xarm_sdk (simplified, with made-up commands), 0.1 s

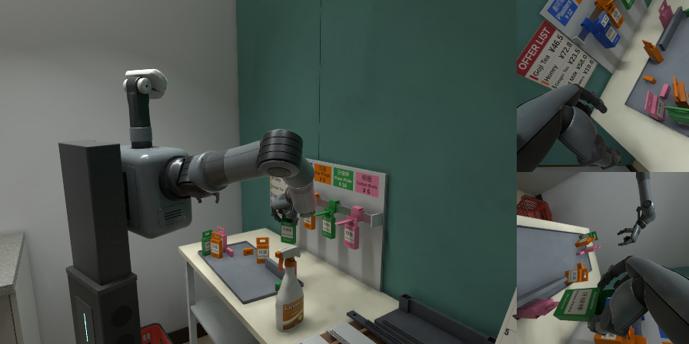R 468 -238 256, 56 10 -82, -4 99 10, 30, tips 16 14 124, 26 77 125, 6 44 64, -13 42 57. L 541 278 231, 13 12 -98, -71 71 -1, 43, tips 17 -6 124, 27 -86 125, 6 -44 75, -13 -40 66. Base. Camera -526 -975 667, 74 65 -18, 66 -75 -2
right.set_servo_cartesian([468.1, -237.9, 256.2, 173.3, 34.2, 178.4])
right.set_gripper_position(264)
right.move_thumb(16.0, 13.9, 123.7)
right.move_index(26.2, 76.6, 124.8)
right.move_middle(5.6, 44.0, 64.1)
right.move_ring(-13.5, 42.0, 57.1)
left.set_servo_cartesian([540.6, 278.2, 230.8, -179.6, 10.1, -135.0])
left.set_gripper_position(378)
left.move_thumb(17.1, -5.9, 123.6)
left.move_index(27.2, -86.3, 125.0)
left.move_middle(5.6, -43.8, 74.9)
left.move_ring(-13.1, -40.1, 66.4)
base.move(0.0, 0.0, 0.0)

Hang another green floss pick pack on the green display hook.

right.set_servo_cartesian([490.6, -259.0, 272.1, 173.3, 34.2, 162.4])
right.set_gripper_position(131)
right.move_thumb(17.4, 24.2, 122.7)
right.move_index(25.3, 65.3, 123.0)
right.move_middle(5.6, 44.0, 64.0)
right.move_ring(-13.2, 41.2, 57.5)
left.set_servo_cartesian([540.7, 278.2, 230.8, -179.6, 10.1, -135.0])
left.set_gripper_position(377)
left.move_thumb(17.2, -6.0, 123.6)
left.move_index(27.4, -85.6, 125.0)
left.move_middle(5.6, -43.8, 74.4)
left.move_ring(-13.1, -40.1, 66.5)
base.move(-0.1, 0.0, 0.0)
